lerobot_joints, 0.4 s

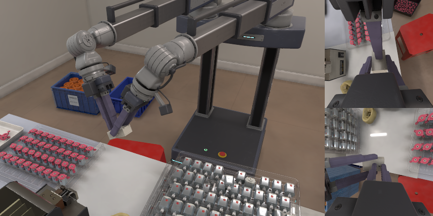R joints 7 199 199 30 -80 -6, 897 -159 886, 23 47 -85, -1 -87 -48, 12. L joints -14 208 223 25 -74 -86, 901 -137 882, 18 -46 -87, -97 6 -23, 35. Torso joints 600. Camera 1411 232 1359, -76 -35 -55, -41 91 -1
{"right_j1.pos": 7.2, "right_j2.pos": 199.1, "right_j3.pos": 199.1, "right_j4.pos": 30.1, "right_j5.pos": -80.4, "right_j6.pos": -5.9, "right_grip.pos": 14, "left_j1.pos": -13.6, "left_j2.pos": 208.1, "left_j3.pos": 223.1, "left_j4.pos": 25.2, "left_j5.pos": -73.6, "left_j6.pos": -86.5, "left_grip.pos": 44, "t1.pos": 600.3}

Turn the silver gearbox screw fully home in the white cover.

{"right_j1.pos": 7.2, "right_j2.pos": 198.4, "right_j3.pos": 198.4, "right_j4.pos": 30.2, "right_j5.pos": -80.2, "right_j6.pos": -58.9, "right_grip.pos": 14, "left_j1.pos": -13.6, "left_j2.pos": 208.1, "left_j3.pos": 223.0, "left_j4.pos": 25.2, "left_j5.pos": -73.6, "left_j6.pos": -86.5, "left_grip.pos": 0, "t1.pos": 600.3}
